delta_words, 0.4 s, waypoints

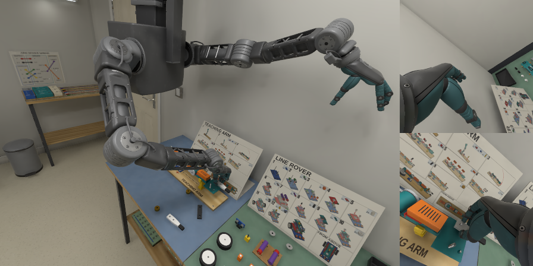R 160 637 686, 1 100 -1, 72 0 70, 18, tips 17 30 124, 24 63 125, 6 63 125, -10 43 56. L 508 139 544, 25 96 14, -84 14 52, 96, tips 15 12 123, 21 -106 124, 4 -106 125, -13 -107 122. Base. Camera 1591, 5 47 88, 100 -10 0

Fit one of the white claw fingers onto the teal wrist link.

R down 8 near 1 tipaway 0 close 15t500510497i499494498m500496498r500500500 L right 0t500500500i500500500m500500500 B500500500
